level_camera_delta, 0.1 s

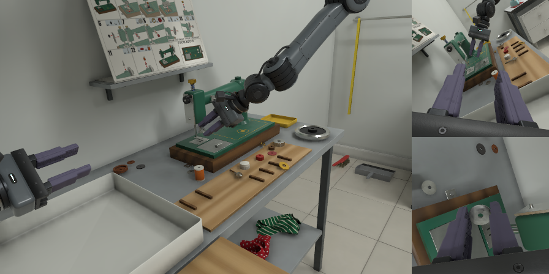R -24 316 884, -76 61 21, -40 -70 59, 25. L -260 223 492, 68 0 74, 53 69 -49, 38. Base. Camera 449, -3 36 93, 100 7 0

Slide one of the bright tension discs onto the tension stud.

R519487510506512512495 L500500499
